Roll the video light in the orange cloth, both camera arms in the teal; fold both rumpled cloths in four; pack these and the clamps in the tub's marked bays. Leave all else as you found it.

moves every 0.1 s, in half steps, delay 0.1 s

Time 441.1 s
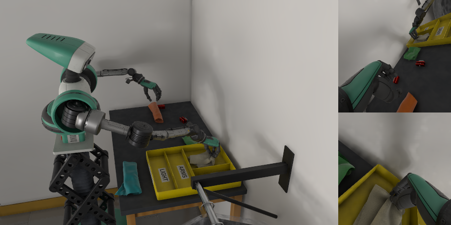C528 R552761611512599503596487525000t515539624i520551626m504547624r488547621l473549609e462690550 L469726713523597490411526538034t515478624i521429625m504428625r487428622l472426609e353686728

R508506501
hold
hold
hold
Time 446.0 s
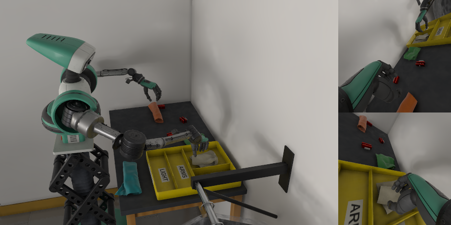C528 R529749598502600508535492593033t515523624i521571625m504571625r488572621l473573609e457685522 L469726713523597490411526538034t515478624i521429625m504428625r487428622l472426609e353687728

R494530502498470501500
R494526502500476500500
R496520501500482500500
hold
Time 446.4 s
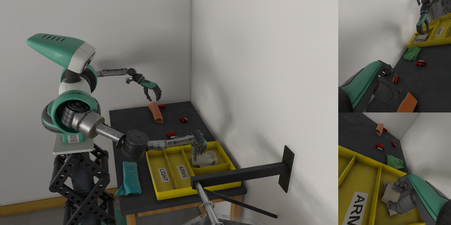C528 R527756599500600507515493599033t515523624i521571625m504571625r488572621l473573609e458690528 L469726713523597490411526538034t515478624i521429625m504428625r487428622l472426609e353687728

R500502500
hold
hold
R499508498504500499500
R499518496509500498500e494510499
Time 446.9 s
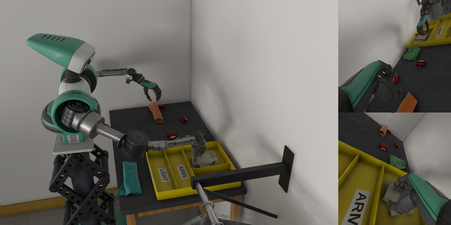C528 R527757599500600507511493599033t515523624i521571625m504571625r488572621l473573609e458691530 L469726713523597490411526538034t515478624i521429625m504428625r487428622l472426609e353687728

R498526494512500499500e492514499
R499524496510500497500
R499516498
R500506500503500500500
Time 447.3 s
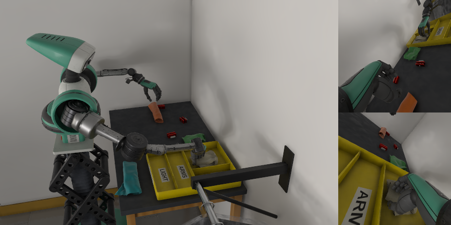C528 R527762598502599514511486598033t515523624i521571625m504571625r488572621l473573609e457693530 L469726713523597490411526538034t515478624i521429625m504428625r487428622l472426609e353686728

R500498500
hold
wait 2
R500500500
R500504500
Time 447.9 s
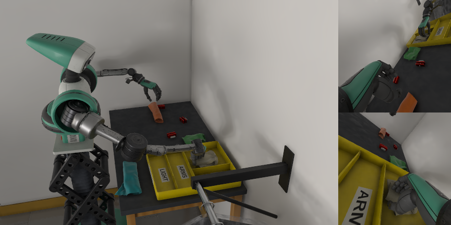C528 R527762598501599515511485598033t515523624i521571625m504571625r488572621l473573609e456694530 L469726713523597490411526538034t515478624i521429625m504428625r487428622l472426609e353686728

R500508500502500499500
R500510500
R500510500
R500510500
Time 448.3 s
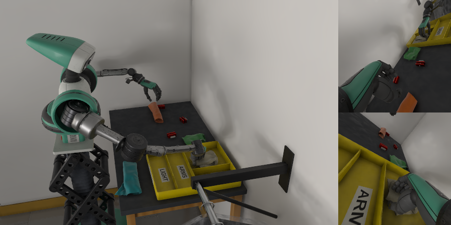C528 R527764598502599516511484598033t515523624i521571625m504571625r488572621l473573609e456695530 L469726713523597490411526538034t515478624i521429625m504428625r487428622l472426609e353686728

R500510500
hold
R500500500
hold
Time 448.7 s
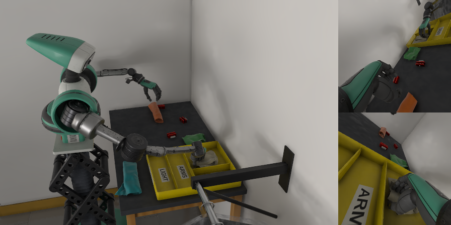C528 R527765598502599516511484598033t515523624i521571625m504571625r488572621l473573609e456696531 L468726713523597490411526538034t515478624i521429625m504428625r487428622l472426609e353686728

hold
Rt499500500
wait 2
Rt500503500i500498500m500498500r500498500l500498500
Rt500505500i500495500m500496500r500496500l500495500
Rt500505500m500496500r500496500l500495500
Rt500505500i500495500m500496500r500496500l500495500
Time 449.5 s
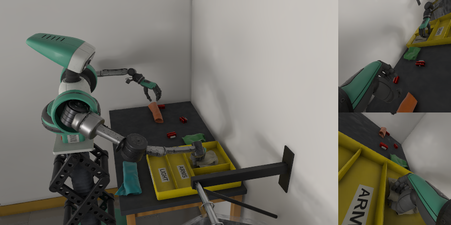C528 R527765598502599516511484598026t515526624i521567625m504568625r488569621l472570609e456696531 L469726713523597490411526538034t515478624i521429625m504428625r487428622l472426609e353686728

Rt500504500i500495500m500495500r500496500l500495500
Rt500504500i500495500r500496500l500495500
Rt500504500i500495500m500495500r500496500l500495500
Rt500505500i500495500m500495500r500496500l500495500
